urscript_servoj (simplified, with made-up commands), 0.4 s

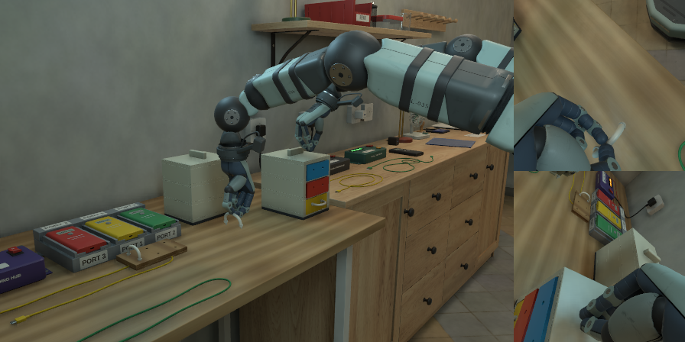R joints 116 8 30 49 0 -50 -58, 670 -81 182, 0 0 -100, 51 86 0, 0, tips 11 34 104, 18 40 105, 3 41 105, -10 42 102. L joints 114 12 26 50 48 -54 -126, 599 288 101, -5 56 -82, -11 82 57, 0, tips 15 -31 91, 16 -45 92, 6 -38 54, -9 -36 48. Torso joints 678. Base. Camera -24 918 399, 64 -73 -23, -75 -66 0
right: servoj([2.0271, 0.1415, 0.5284, 0.8514, -0.0009, -0.8657, -1.0160])
right: rq_move(255)
right: set_thumb([0.011, 0.034, 0.104])
right: set_index([0.018, 0.040, 0.105])
right: set_middle([0.003, 0.041, 0.105])
right: set_ring([-0.010, 0.042, 0.102])
left: servoj([1.9822, 0.2106, 0.4503, 0.8776, 0.8430, -0.9443, -2.2000])
left: rq_move(255)
left: set_thumb([0.015, -0.031, 0.091])
left: set_index([0.016, -0.045, 0.092])
left: set_middle([0.006, -0.038, 0.054])
left: set_ring([-0.009, -0.036, 0.048])
set_torso([0.678])
set_base([0.000, 0.000, 0.0000])

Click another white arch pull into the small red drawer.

right: servoj([2.0186, 0.1428, 0.5259, 0.8571, -0.0044, -0.8540, -1.0182])
right: set_thumb([0.011, 0.037, 0.103])
right: set_index([0.018, 0.041, 0.105])
right: set_middle([0.003, 0.040, 0.105])
right: set_ring([-0.010, 0.043, 0.102])
left: servoj([2.0155, 0.4671, 0.8976, 1.1873, 0.8413, -0.6330, -1.7639])
left: set_thumb([0.016, -0.036, 0.089])
left: set_index([0.017, -0.040, 0.090])
set_base([0.000, 0.000, -0.0001])
